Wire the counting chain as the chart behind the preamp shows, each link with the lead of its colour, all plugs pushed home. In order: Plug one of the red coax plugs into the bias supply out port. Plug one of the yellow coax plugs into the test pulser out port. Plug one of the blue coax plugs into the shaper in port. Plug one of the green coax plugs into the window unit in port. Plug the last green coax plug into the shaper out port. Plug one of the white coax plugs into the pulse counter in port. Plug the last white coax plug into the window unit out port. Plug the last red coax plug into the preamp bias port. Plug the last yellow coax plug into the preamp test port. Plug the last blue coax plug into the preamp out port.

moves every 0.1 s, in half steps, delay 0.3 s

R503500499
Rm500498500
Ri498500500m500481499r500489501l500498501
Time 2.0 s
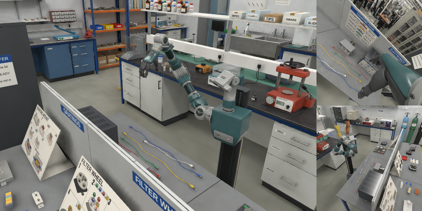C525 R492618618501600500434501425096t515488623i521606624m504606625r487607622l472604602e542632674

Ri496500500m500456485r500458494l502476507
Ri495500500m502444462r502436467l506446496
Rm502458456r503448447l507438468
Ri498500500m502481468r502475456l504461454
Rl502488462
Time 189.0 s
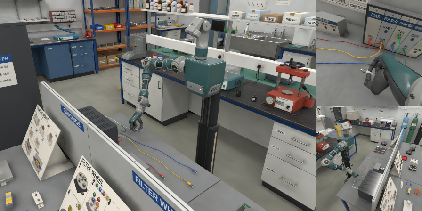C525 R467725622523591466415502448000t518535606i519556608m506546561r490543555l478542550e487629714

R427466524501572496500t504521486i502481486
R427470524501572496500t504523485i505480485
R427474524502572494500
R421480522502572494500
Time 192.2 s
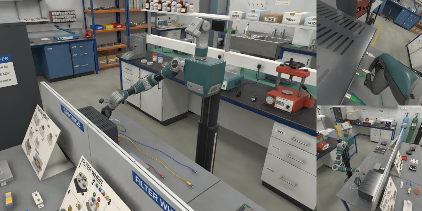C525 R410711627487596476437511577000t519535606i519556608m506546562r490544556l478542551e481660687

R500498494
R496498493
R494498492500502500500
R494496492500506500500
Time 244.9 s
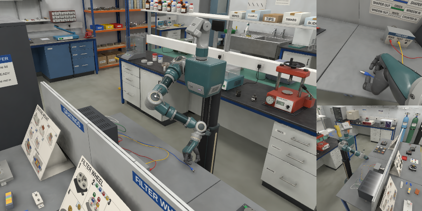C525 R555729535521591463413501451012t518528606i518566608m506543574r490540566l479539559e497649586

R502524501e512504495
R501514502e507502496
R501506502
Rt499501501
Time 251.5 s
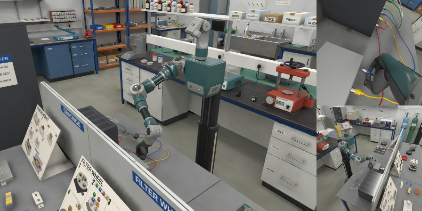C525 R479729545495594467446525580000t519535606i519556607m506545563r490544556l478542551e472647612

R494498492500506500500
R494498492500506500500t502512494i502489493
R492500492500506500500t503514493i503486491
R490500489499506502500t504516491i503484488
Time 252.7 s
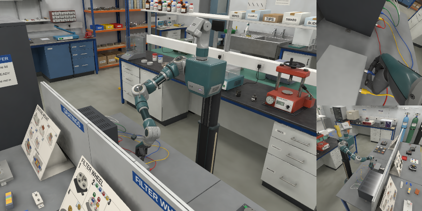C525 R477728542492594468452525584000t517537605i519557608m506545563r490544556l478542551e475648609

hold
hold
R486498490
R486500492498496501500
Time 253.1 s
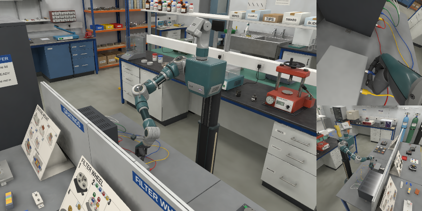C525 R477728542492594468453525584000t515537605i518557608m506545563r490544556l478542551e475648608

R485502494498494501500
R485502494500494500500
R486500492
R489500493
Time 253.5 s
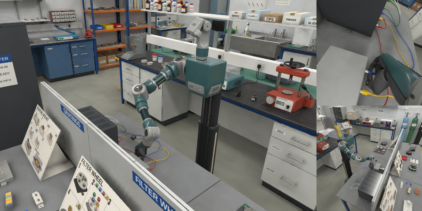C525 R476729542492594467452525584000t514537605i518557608m506545563r490544556l478542551e474648609

hold
hold
R497496497497500505500
R502496499493500511500
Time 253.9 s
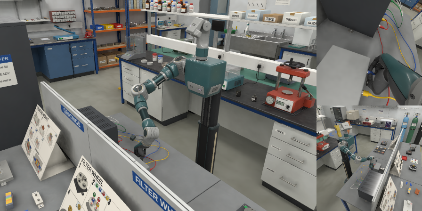C525 R475729541494594467450526582000t514537605i519557608m506545563r490544556l478542551e474647609

R506494502492502512500
R509494505493502511500
R510494503496500507500
hold
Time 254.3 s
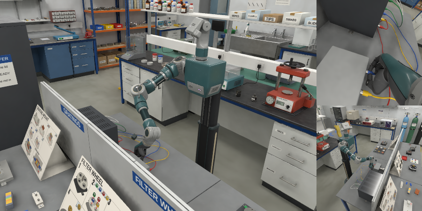C525 R475729541489593464448526582000t515537606i519557608m506545563r490544556l478542551e474648610

R508494502
hold
Rt504517489i504482488
R504496501t501506497i501493497
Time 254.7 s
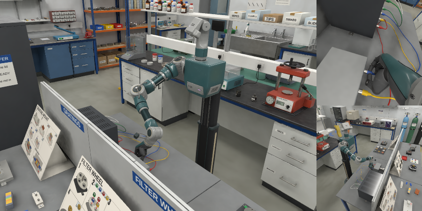C525 R476729542485591462448526581000t516537606i519557608m506545563r490544556l478542551e474648610

Rt500499500i500501500
R502496499t500499500
R502496499t500498499i500502499
R504492499t500498499i500502499
R507486504t500494500i499505499m500499502r500499501l500499501
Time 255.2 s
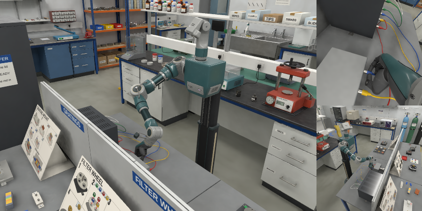C525 R476728542485591462448526581000t516536606i518557609m506545563r490544556l478542551e473648610

R515474512t501493502i499508499m500499506r500500503
R529462522t501495500i499506499m500498507r500499504l501498505
R546452537t501498500i500502500m500499507r500498507l500499503
R561446552t501497499i500502500m500500506l501498506
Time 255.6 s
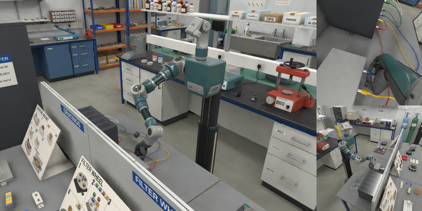C525 R476727542485591462448526581005t516533606i518561608m506545563r490543556l478542551e473647610

R575440562t500492500i499507500r500500503e483480516
R584436566t498487502i498512501r500500502l501499504e483450495
R588434567t498489502i498511501e483422477
R586434567t499493502m500500501r500499502e494406459
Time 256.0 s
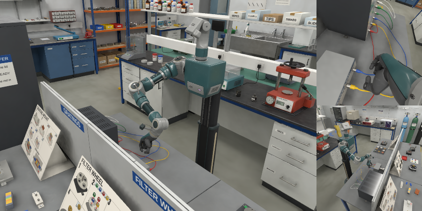C525 R485717549485591461448526581012t517528606i517566608m506543572r490541563l478540555e469644615

R580440565e504410455
R569446558r500499501e506444469
R552460545e507478483
R535474530e505490489
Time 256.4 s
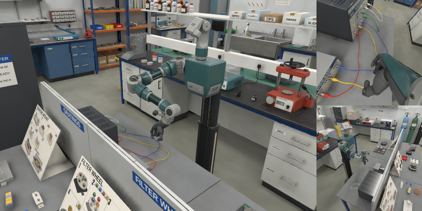C525 R502703564485591461447526581031t515515608i516579609m506544574r490541565l479539559e467630611

R521486514
hold
R504500499
hold
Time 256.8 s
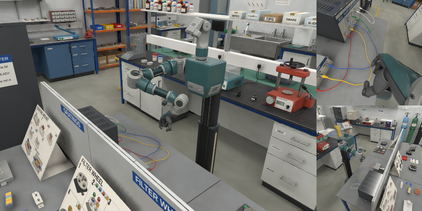C525 R513694574485591461447526581032t516514608i516579609m506544574r490540566l479539559e468622606

hold
hold
hold
hold
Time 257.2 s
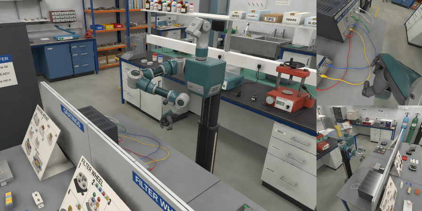C525 R514693574485591462448525581032t516514608i516579609m506544574r490540566l479539559e468622605

hold
hold
hold
hold
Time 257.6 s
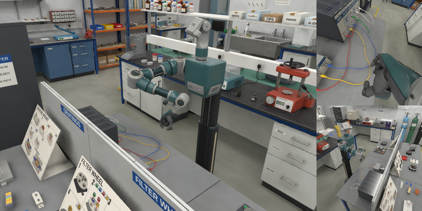C525 R514693574485591462448525581032t516514608i516579609m506544574r490540566l479539559e468622605

hold
hold
hold
hold
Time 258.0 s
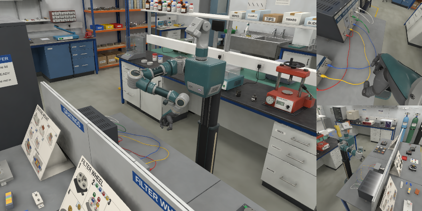C525 R514693574485591462448525581032t516514608i516579609m506544574r490540566l479539559e468622605

done
